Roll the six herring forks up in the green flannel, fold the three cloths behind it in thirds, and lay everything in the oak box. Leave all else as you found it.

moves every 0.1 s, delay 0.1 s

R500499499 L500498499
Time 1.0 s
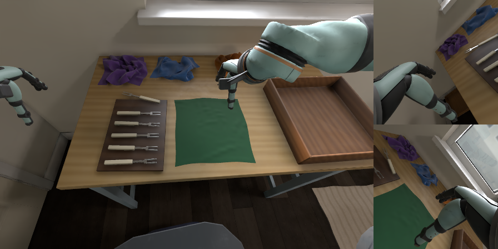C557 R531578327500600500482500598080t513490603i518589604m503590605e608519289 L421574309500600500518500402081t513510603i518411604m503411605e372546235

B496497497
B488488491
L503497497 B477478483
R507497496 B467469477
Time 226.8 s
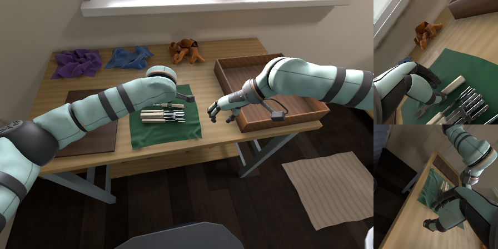C557 R533603321497600501400497508030t512518605i517560605m504561605e619547283 L492616348501600500504500400020t513477605i517445605m504445605e430573282

hold
hold
L499497499
L499495499
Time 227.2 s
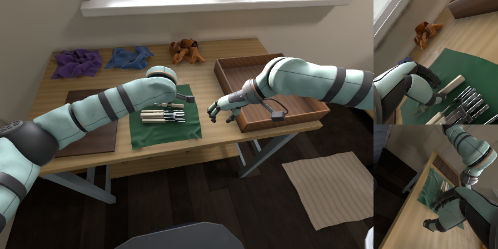C557 R533603321497600501400497508030t512518605i517560605m504561605e619547282 L491616348500600500504500400020t513477604i517445605m504445605e430573282

L500495498
L500496498
L500497498500501500500
L501498496500502500500
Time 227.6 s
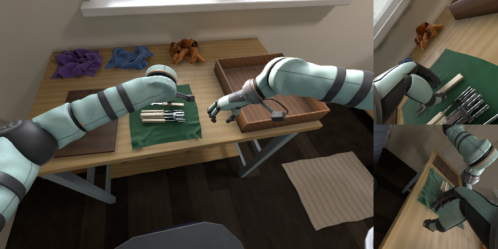C557 R533603321497600501400497508030t512518605i517560605m504561605e619547282 L492615348501600500504500400020t513477604i517445605m504445605e430573282

L501499495500502500500
L501500495500502500500
L501500496
L500500497500501500500
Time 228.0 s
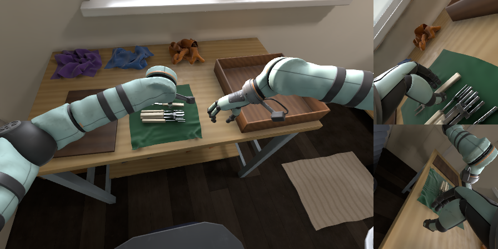C557 R533603321497600501400497508030t512518605i517560605m504561605e619547282 L492615347500600500501500400020t513477604i517445605m504445605e429573282

L500500498
L500501499
L500502499
L499503499
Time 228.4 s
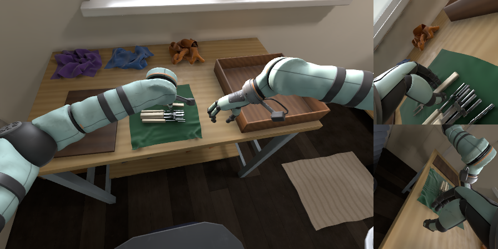C557 R533603321497600501400497508030t512518605i517560605m504561605e619547282 L493616346500600500501500400020t513477604i517445605m504445605e429574282

L499502499
hold
hold
L499498498t500498500i500502500m500502500
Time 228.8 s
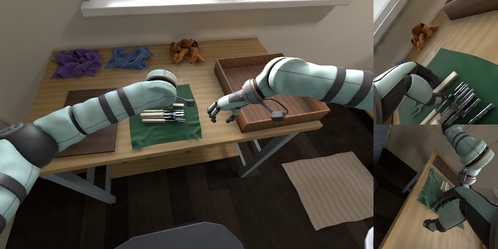C557 R533603321497600501400497508030t512518605i517560605m504561605e619547282 L493618346500600500501500400020t513477604i517445605m504445605e429574282

Lt500496500i500504500m500505500
Lt500496500
Lt500496500i500504500m500505500
Lt500496500i500504500m500505500
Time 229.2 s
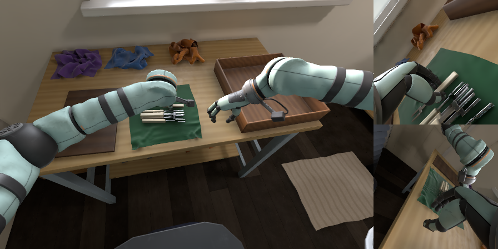C557 R533603321497600501400497508030t512518605i517560605m504561605e619547282 L493617346500600500501500400014t513474604i517448605m504448605e429574282

L500499498t500496500i500504500m500505500
Lt500499500i500501500m500501500
Lt500494498i500503499m500501499
Lt501488496i500506497m500503498
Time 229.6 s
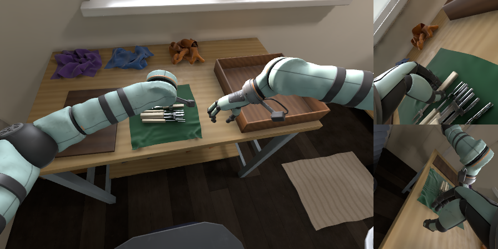C557 R533603321497600501400497508030t512518605i517560605m504561605e619547282 L493618346500600500501500400010t513473605i517450606m504451606e429575282

Lt501485494i500509496m500504497
L499498499t501486495m500505497
Lt501486495i499509497m500506498
hold
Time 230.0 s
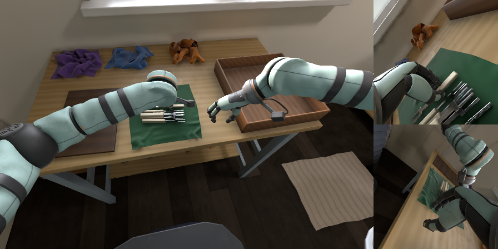C557 R533603321497600501400497508030t512518605i517560605m504561605e619547282 L493618346500600500501500400008t513471604i518450605m503451605e429575281

hold
L499497499
L499496499
L500494499
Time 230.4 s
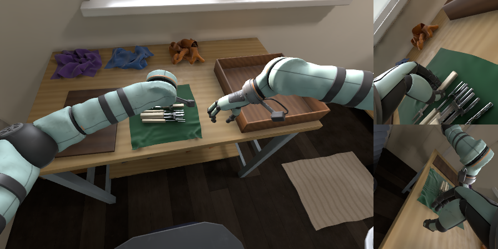C557 R533603321497600501400497508030t512518605i517560605m504561605e619547282 L493617346500600500501500400008t513471604i517450605m503451605e429574282

L500493499
L499492498
L499492498
L500492499
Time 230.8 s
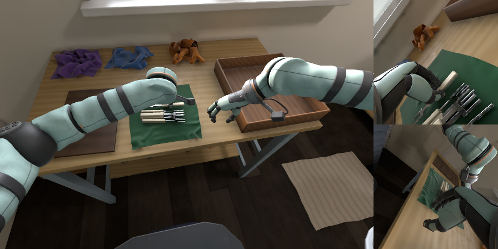C557 R533603321497600501400497508030t512518605i517560605m504561605e619547282 L493615346500600500501500400008t513471604i517450605m503451605e429574282

L500492498
L500491494500499500500
L501490490500498500500
L502491487500498500500
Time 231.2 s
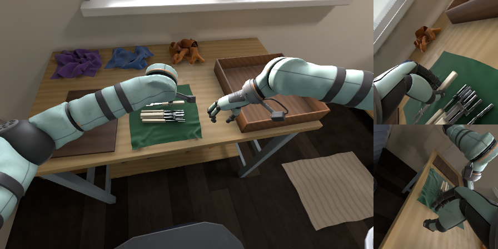C557 R533603321497600501400497508030t512518605i517560605m504561605e619547282 L493612345500600500501500400008t513471604i517450605m503451605e429573282

L502493485500497500500
L502496485
L502498487500498500500
L501499488500498500500
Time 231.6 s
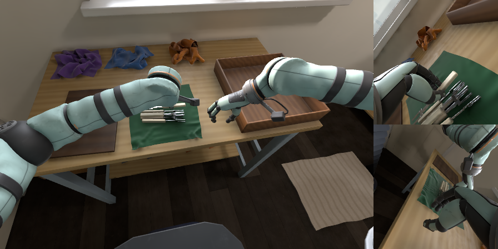C557 R533603321497600501400497508030t512518605i517560605m504561605e619547282 L494610339500600500505500400008t513471604i517450605m503451605e428573282

L501500487500498500500
L501500489
L501500492
hold
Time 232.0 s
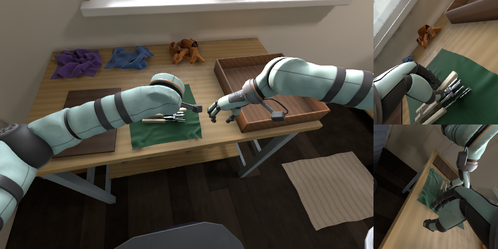C557 R533603321497600501400497508030t512518605i517560605m504561605e619547282 L495610335500600500507500400008t513471604i517450605m503451605e428575281

hold
hold
L499499498500502500500
L499500499500507500500
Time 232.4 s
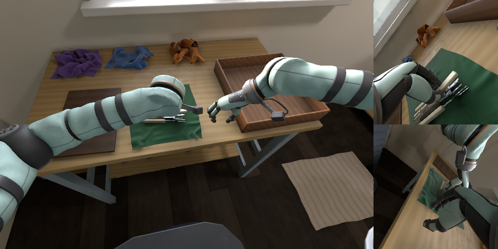C557 R533603321497600501400497508030t512518605i517560605m504561605e619547282 L495611334500600500507500400008t513471604i517450605m503451605e428575281

L499500499500509500500t500487496m501506497e493497500
L499500499500507500500
L499501499500505499500
L499501499
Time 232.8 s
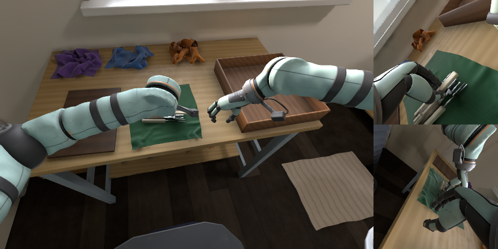C557 R533603321497600501400497508030t512518605i517560605m504561605e619547282 L495611334500600500496500400008t513472604i517451605m504451605e425574281

L499500499
L499500499
L499500499
L500500499
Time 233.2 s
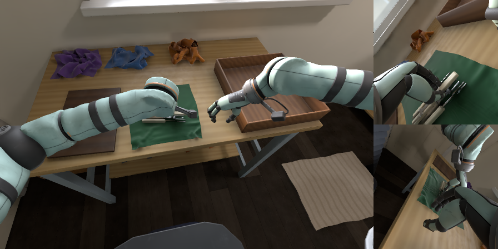C557 R533603321497600501400497508030t512518605i517560605m504561605e619547282 L495612334501600500495500400008t513472604i517451605m504452605e424575280

L500500499
L499500499
L499500499
hold
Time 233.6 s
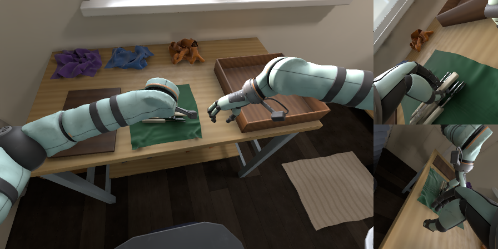C557 R533603321497600501400497508030t512518605i517560605m504561605e619547282 L495613334501600500495500400008t513472604i517451605m504452605e425575280

hold
hold
Lt500493498i500504499m500503499
Lt500499500i500501500m500501500
Lt500501500i500499500m500499500
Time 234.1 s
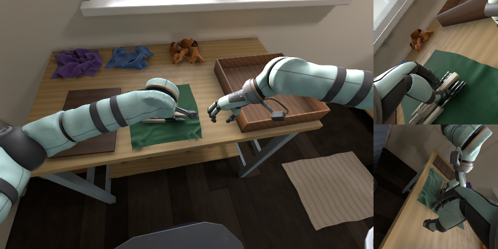C557 R533603321497600501400497508030t512518605i517560605m504561605e619547282 L495613334501600500495500400009t513472604i517451605m504451605e425575280

Lt500502500i500498500m500498500
Lt500502500i500498500m500497500
Li500498500
hold
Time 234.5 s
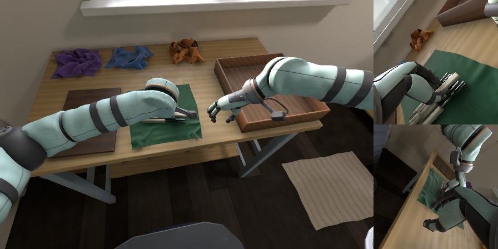C557 R533603321497600501400497508030t512518605i517560605m504561605e619547282 L495613334501600500495500400013t513475605i517449605m504449605e425575280

Lm500498500
Li500499500m500498500
Li500499500
hold
Li500499500m499499500
hold
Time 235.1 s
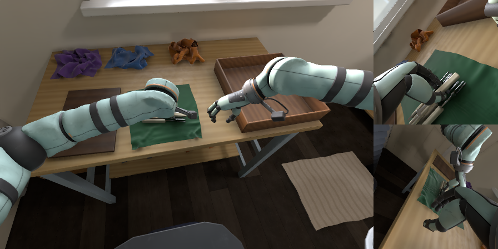C557 R533603321497600501400497508030t512518605i517560605m504561605e619547282 L495613334501600500495500400016t513475605i517447605m504446605e425575280

hold
L499496499t500501500i500498500m500499500
L499494499t500502500i500497500m500498500
L500492499t500504500i500496500m500496500
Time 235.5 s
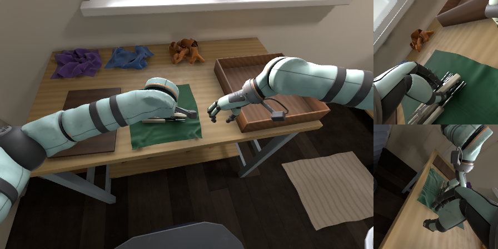C557 R533603321497600501400497508030t512518605i517560605m504561605e619547282 L495613334501600500495500400018t512476605i517446605m503445605e425575280

L500490498t500502500i500498500m500498500
L499491498t500505500i500495500m500495500
L498494499t500502500i500498500m500498500
L498496499t500507500i500494500m500494500
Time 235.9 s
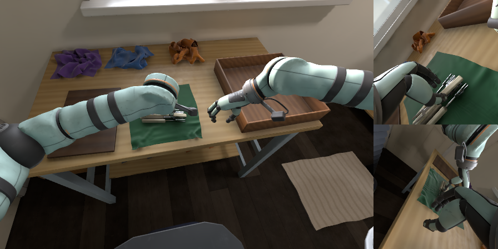C557 R533603321497600501400497508030t512518605i517560605m504561605e619547282 L495610334501600500495500400026t512479605i517441605m503441605e424574281

L497497499500499500500t500502500i500499500m500499500
L494497498500498500500t500507500i500494500m500494500
L492497498500498500500t500501500i500499500m500499500
L490498498500497500500t500507500i500493500m500493500
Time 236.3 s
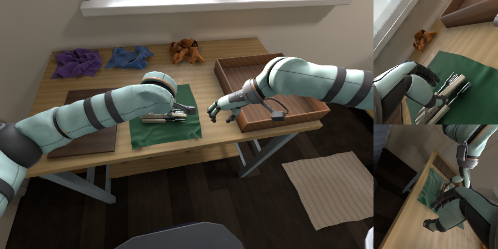C557 R533603321497600501400497508030t512518605i517560605m504561605e619547282 L493609334501600500497500400035t512484605i517437605m503437606e423573281

L488498498500496500500t501501500i500499500m500499500
L486498498500496500500t501507500i500494500m500494500
L485498498500496500500t500501500i500499500m500499500
L487498498500496500500t500507500i500494500m500494500
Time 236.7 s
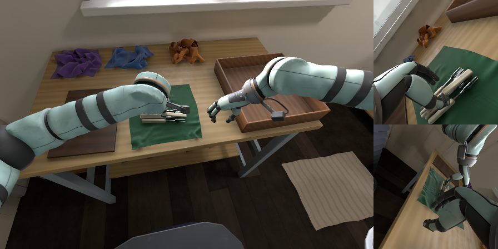C557 R533603321497600501400497508030t512518605i517560605m504561605e619547282 L488609333501600500502500400044t513489605i517433605m503433606e420573279

L491498498500497500500t500509500i500491500m500491500
L495498499
hold
hold
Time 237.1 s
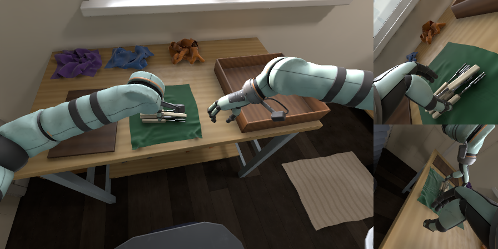C557 R533603321497600501400497508030t512518605i517560605m504561605e619547282 L485609333501600500506500400060t513497605i517424605m503424606e418574278

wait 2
L499500498t500499500i500501500m500501500
L497501498500499500500t500494500i500505500m500502499
L495502499t500499500i500501500m500501500
L495502499t500494500i500504500m500503500
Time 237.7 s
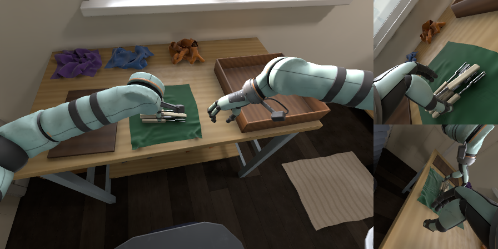C557 R533603321497600501400497508030t512518605i517560605m504561605e619547282 L484609333501600500506500400060t513497605i517424605m503424605e417574278

L495502498t500502500i500498500m500499500
L496502498
L496502499501499500500m500499500
L496503499
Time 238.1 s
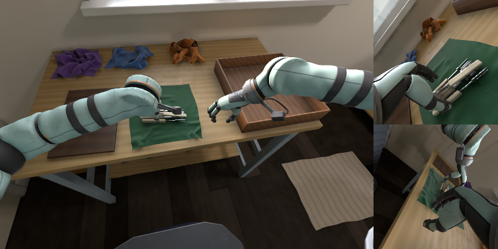C557 R533603321497600501400497508030t512518605i517560605m504561605e619547282 L482611333501600500506500400058t513496605i517425605m503425605e416575277

L496503499
L496503499
L497503499
L499504499
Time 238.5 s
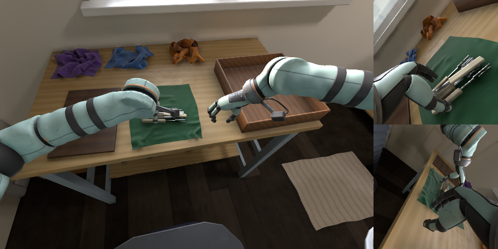C557 R533603321497600501400497508030t512518605i517560605m504561605e619547282 L481613333501600500507500400060t513497605i517424605m503424605e415576276

L500504498
L500503498
L499502499
L499502499
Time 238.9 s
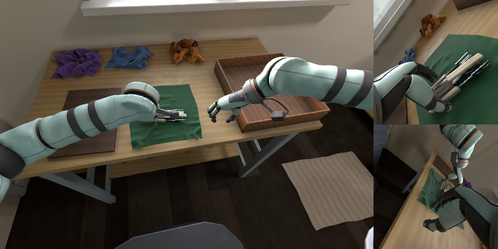C557 R533603321497600501400497508030t512518605i517560605m504561605e619547282 L481615333501600500507500400060t513497605i517424605m503424605e415577276

L499502499
L500502499
L500501498
hold
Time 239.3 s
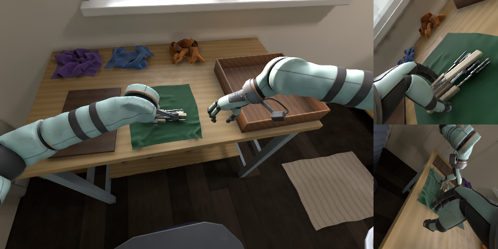C557 R533603321497600501400497508030t512518605i517560605m504561605e619547282 L481617333501600500507500400060t513497605i517424605m503424605e415578275

hold
hold
hold
hold
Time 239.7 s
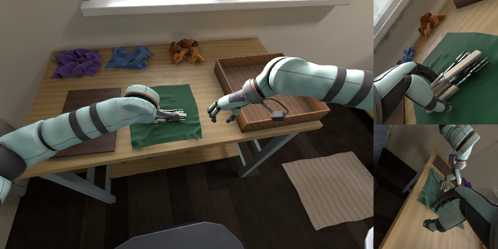C557 R533603321497600501400497508030t512518605i517560605m504561605e619547282 L481617333501600500507500400060t513497605i517424605m503424605e415578275

Lt500496500i500505500m500506500
Lt500491500i500511500m500511500
Lt500490500i500512500m500512500
Lt500490500i500511500m500510500
Lt500492500i500505500
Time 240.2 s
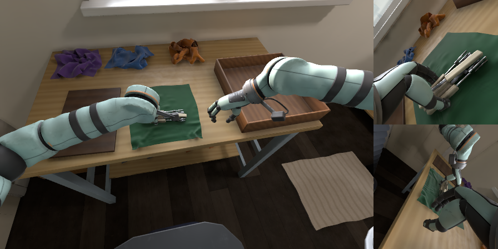C557 R533603321497600501400497508030t512518605i517560605m504561605e619547282 L481617333501600500507500400042t513489605i517434605m503435606e415578275

Lt500500499i500501500m500500499
Lt500495499i500503499m500501499
hold
Lt500492499i500505499m500504499
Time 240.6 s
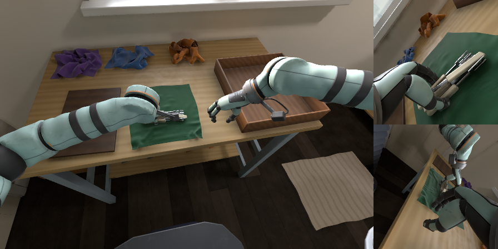C557 R533603321497600501400497508030t512518605i517560605m504561605e619547282 L481617333501600500507500400041t513489604i517436605m503435605e415578275

hold
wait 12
Lm501503500
hold
hold
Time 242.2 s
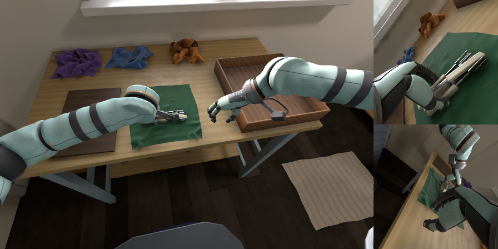C557 R533603321497600501400497508030t512518605i517560605m504561605e619547282 L481617333501600500507500400040t513489604i518436605m503436605e415578275

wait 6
Lt501493499
hold
hold
Lt501493500
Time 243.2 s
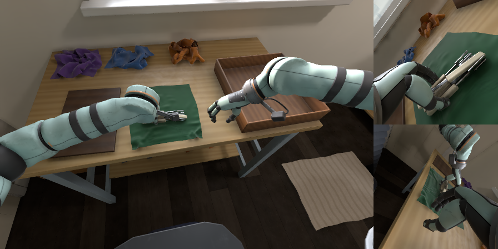C557 R533603321497600501400497508030t512518605i517560605m504561605e619547282 L481617333501600500507500400040t513489604i518436605m504436605e415578275

Lm500503499
hold
hold
Lt500493499
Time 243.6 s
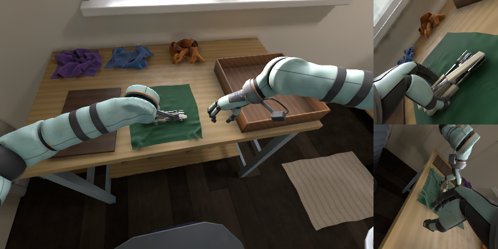C557 R533603321497600501400497508030t512518605i517560605m504561605e619547282 L481617333501600500507500400040t513489605i518436605m504436605e415578275

hold
hold
hold
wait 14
L499498499500498500500
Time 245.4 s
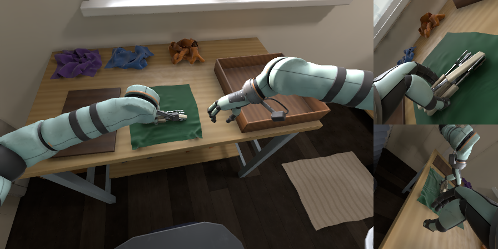C557 R533603321497600501400497508030t512518605i517560605m504561605e619547282 L481617333501600500507500400040t513489604i518436605m504436605e415578275

L499498498500497500500
L500498498500497500500
L500499498500497500500
L499498498500497500500
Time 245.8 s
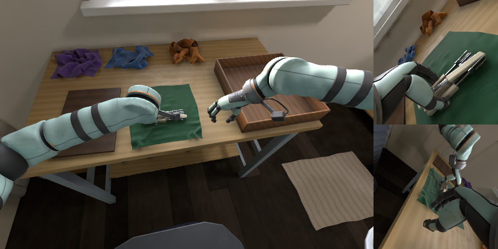C557 R533603321497600501400497508030t512518605i517560605m504561605e619547282 L481617333501600500511500401040t513489604i518436605m504436605e416578275

L499498498500497500500
L499498498500497500500
L499498497500497500500
L499498497500497500500e502497502
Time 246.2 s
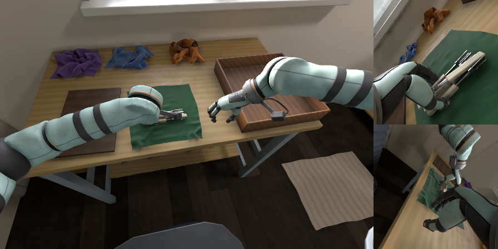C557 R533603321497600501400497508030t512518605i517560605m504561605e619547282 L480617332500600500516500401040t513489604i518436605m504436605e417579275

L500498498
L500498499500499500500
L500498499500499500500
L499498499
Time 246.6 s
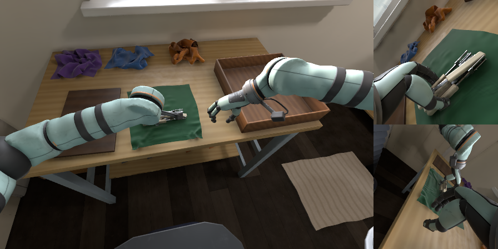C557 R533603321497600501400497508030t512518605i517560605m504561605e619547282 L481617332500600500519500402040t513489604i518436605m504436605e417578276

hold
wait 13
Li500505500
hold
Lm499503500
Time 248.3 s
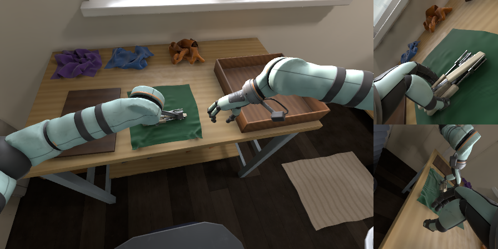C557 R533603321497600501400497508030t512518605i517560605m504561605e619547282 L481617332500600500519500402040t513489604i518436605m504436605e417578276

Lm499503499
hold
Lm500503499
Li500504499
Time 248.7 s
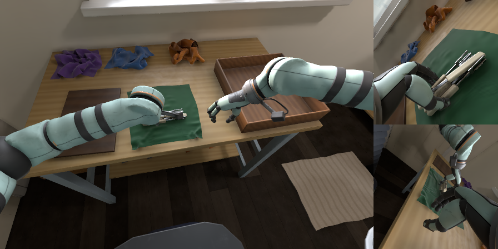C557 R533603321497600501400497508030t512518605i517560605m504561605e619547282 L481617332500600500519500402040t513489604i518436606m503436605e417578276

hold
hold
Lt500493500
hold
hold
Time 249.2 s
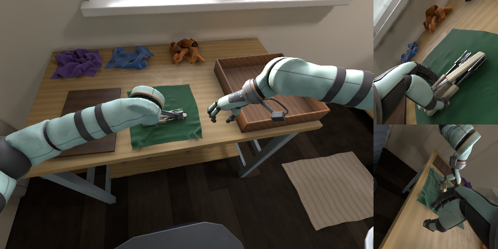C557 R533603321497600501400497508030t512518605i517560605m504561605e619547282 L481617332500600500519500402040t513489604i518436605m503436605e417578276

hold
Lt500492499
hold
hold
Lt500493499
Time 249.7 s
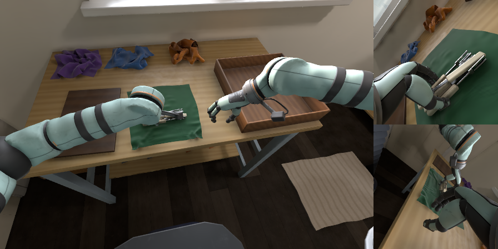C557 R533603321497600501400497508030t512518605i517560605m504561605e619547282 L481617332500600500519500402040t513489605i518436605m503436605e417578276

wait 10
Lt500497500i500502500m500501500
Lt500501500i500499500m500499500
hold
Lt500502500i500498500m500498500
